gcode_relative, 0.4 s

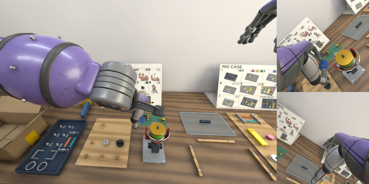R 531 -325 458, 0 0 -100, 100 0 0, 96, tips 15 -12 123, 21 106 124, 4 106 125, -13 107 122. L 434 14 221, 0 0 -100, -97 25 1, 15, tips 18 -25 107, 18 -66 108, 6 -44 66, -10 -41 59. Base. Head 3 34. Camera 180 5 515, 82 4 -56, 5 -100 0

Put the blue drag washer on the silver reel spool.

T2 G91 G1 X-7.0 Y-56.9 Z-4.8 A0.0 B0.0 C0.0 S0.3
